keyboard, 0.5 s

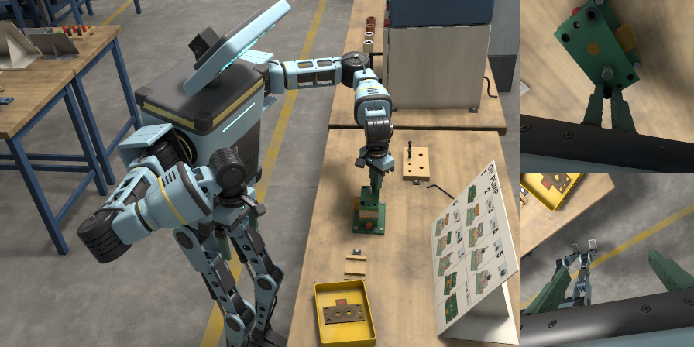R -148 875 943, 0 100 0, -52 0 -85, 110. L 248 1082 1367, 0 100 1, -52 -1 86, 12. Base. Camera 1196, -7 59 81, 99 11 0

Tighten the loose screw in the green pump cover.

L> e61 j1 x12
